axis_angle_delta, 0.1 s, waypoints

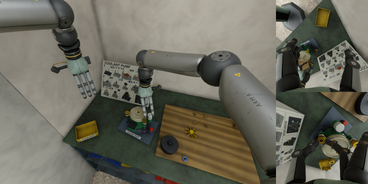R 626 -45 1036, 0 1 -100, -97 -23 0, 15, tips 0 -17 145, 23 103 129, 0 16 147, -23 102 129. L 587 246 1225, -1 0 -100, 87 49 -1, 126, tips 0 76 145, 23 -74 147, 0 -74 147, -23 -74 147. Base. Head -1 45. Camera 139 -1 1620, 70 -1 -71, -2 -100 0

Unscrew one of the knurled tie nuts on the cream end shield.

right position: 0.0 0.0 -0.1; rotation: 0.00 0.02 -1.00 14.2; gripper: 1.6; thumb: 0.0 0.0 0.0; index: 0.0 -0.1 0.0; middle: 0.0 0.0 0.0; ring: 0.0 -0.1 0.0
left position: 0.0 0.0 0.0; rotation: 0.04 -0.24 -0.97 0.1
base: 0.0 0.0 0.0
